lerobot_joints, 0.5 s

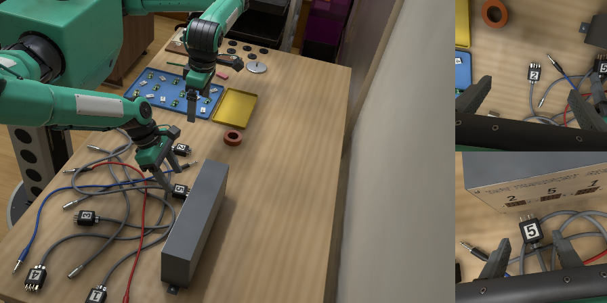R joints -37 127 27 138 -117 51 -93, 489 -281 69, 50 1 -87, 1 -100 0, 60. L joints 102 6 -84 93 -77 97 -91, 491 -98 178, 0 0 -100, 0 -100 0, 110. Torso joints 495. Camera 753 -1018 888, -13 73 -67, 96 27 11
{"right_j1.pos": -37.4, "right_j2.pos": 127.1, "right_j3.pos": 27.5, "right_j4.pos": 138.3, "right_j5.pos": -117.1, "right_j6.pos": 51.1, "right_j7.pos": -92.8, "right_grip.pos": 54, "left_j1.pos": 102.2, "left_j2.pos": 5.6, "left_j3.pos": -83.8, "left_j4.pos": 93.1, "left_j5.pos": -77.5, "left_j6.pos": 96.6, "left_j7.pos": -91.1, "left_grip.pos": 100, "t1.pos": 494.6}

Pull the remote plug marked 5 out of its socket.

{"right_j1.pos": -23.4, "right_j2.pos": 125.4, "right_j3.pos": 28.1, "right_j4.pos": 140.0, "right_j5.pos": -100.3, "right_j6.pos": 54.7, "right_j7.pos": -102.9, "right_grip.pos": 54, "left_j1.pos": 102.2, "left_j2.pos": 5.6, "left_j3.pos": -83.8, "left_j4.pos": 92.9, "left_j5.pos": -77.4, "left_j6.pos": 96.7, "left_j7.pos": -91.2, "left_grip.pos": 100, "t1.pos": 494.0}
